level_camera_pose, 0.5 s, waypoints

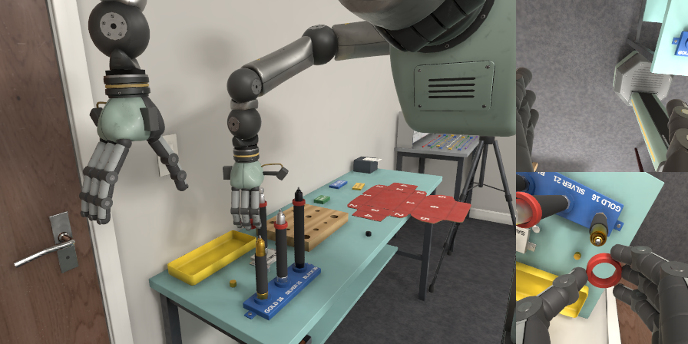R -33 317 757, 1 100 0, -18 0 -98, 31, tips 0 -23 145, 23 17 146, 0 26 148, -23 18 146. L -184 157 488, 0 100 0, 62 0 78, 126, tips 0 76 145, 23 -74 147, 0 -74 147, -23 -74 147. Base. Camera 524, -1 26 97, 100 4 0
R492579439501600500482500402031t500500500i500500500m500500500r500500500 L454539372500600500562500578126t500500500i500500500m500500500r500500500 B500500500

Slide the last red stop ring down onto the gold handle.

R495584439501600500482500402017t500504499i500502500m500492498r500501500
